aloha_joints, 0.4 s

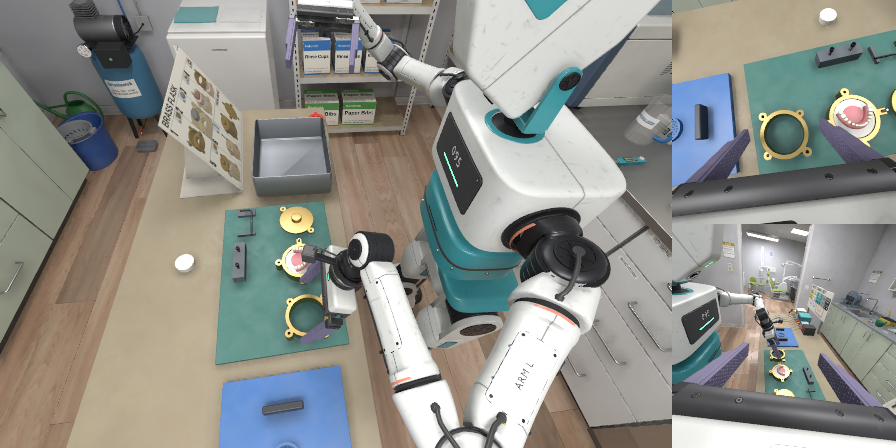R joints 56 65 -12 95 -42 91 -41, 406 -246 1287, 11 94 -33, 99 -11 1, 128. L joints 78 51 -84 131 -124 88 81, 444 183 954, 44 1 -90, 3 -100 0, 128. Torso joints 392. Base. Camera 419 445 1615, -6 -60 -80, -100 5 4
[1.365, 0.898, -1.465, 2.291, -2.157, 1.537, 1.413, 1.00, 0.981, 1.142, -0.210, 1.664, -0.733, 1.581, -0.708, 1.00, 0.392, 0.000, 0.000, 0.000]

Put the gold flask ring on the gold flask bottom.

[1.340, 0.908, -1.480, 2.291, -2.193, 1.514, 1.410, 1.00, 0.983, 1.141, -0.211, 1.665, -0.734, 1.581, -0.707, 1.00, 0.392, 0.000, 0.000, 0.000]
